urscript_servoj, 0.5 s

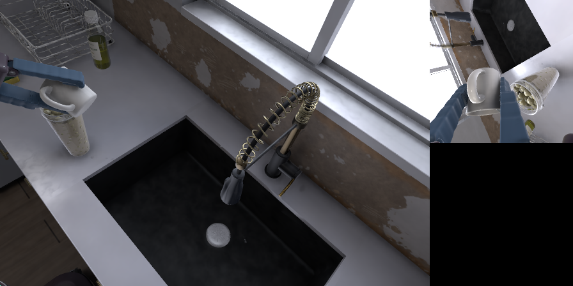R joints -38 1 -33 31 28 11 -29, 500 157 1165, 71 -33 -62, -55 29 -78, 81. Torso joints 226. Camera 372 -404 1714, 48 35 -80, 70 -70 12
servoj([-0.6638, 0.0250, -0.5764, 0.5445, 0.4851, 0.1971, -0.5148])
rq_move(77)
set_torso([0.226])

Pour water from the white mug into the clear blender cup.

servoj([-0.7070, 0.0453, -0.6297, 0.5413, 0.4029, 0.2097, -0.4076])
rq_move(98)
